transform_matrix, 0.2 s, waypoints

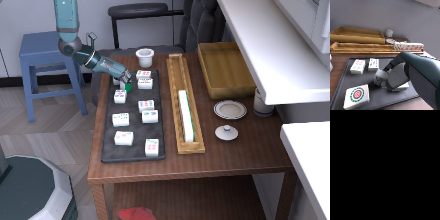R 539 161 48, 17 47 -86, 95 -32 1, 11, tips 16 29 125, 16 66 125, 6 44 67. Camera 930 -972 779, -17 79 -59, 98 19 -3
matrix: 0.271 0.947 0.172 0.539 0.820 -0.321 0.474 0.161 0.504 0.012 -0.863 0.048; gripper: 0.011; thumb: 0.016 0.029 0.125; index: 0.016 0.066 0.125; middle: 0.006 0.044 0.067

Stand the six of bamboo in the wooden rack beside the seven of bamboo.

matrix: -0.001 1.000 0.008 0.539 0.976 -0.001 0.217 0.162 0.217 0.008 -0.976 0.048; gripper: 0.000; thumb: 0.016 0.034 0.124; index: 0.016 0.060 0.124
